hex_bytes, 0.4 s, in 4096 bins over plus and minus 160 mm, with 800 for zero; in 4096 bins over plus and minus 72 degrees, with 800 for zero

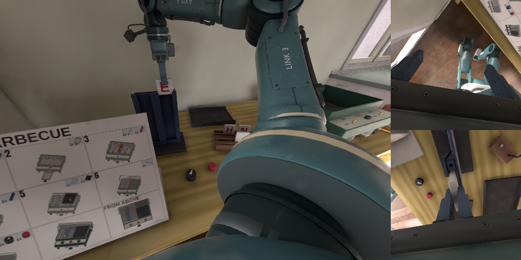R -111 134 482, 1 100 -1, -22 1 98, 8. L -399 83 -128, -1 100 0, 64 1 77, 110. Base. Head -50 36. Camera 1193, 0 59 81, 100 0 0

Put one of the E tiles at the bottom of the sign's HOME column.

8017FF874800800800FFF800800800800800800000800800800800800
